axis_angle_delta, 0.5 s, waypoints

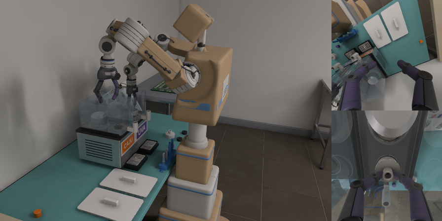R 438 -89 271, -1 -2 -100, 0 -100 2, 16, tips 0 -14 145, 0 19 146. L 348 331 474, 8 -4 -100, 42 91 0, 48, tips 0 33 146, 0 -32 146. Base. Camera -262 1301 868, 30 -88 -37, -94 -34 3

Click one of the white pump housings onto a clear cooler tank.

right position: 0.0 0.0 -1.6; rotation: 0.74 -0.63 0.24 0.1; gripper: 0.1; thumb: 0.0 2.8 -1.6; index: 0.0 -4.4 -2.7
left position: 0.0 -0.1 0.0; rotation: 1.00 0.06 -0.04 0.1; gripper: 4.9; thumb: 0.0 0.0 -0.1; index: 0.0 0.0 0.0
base: 0.0 0.0 -0.1
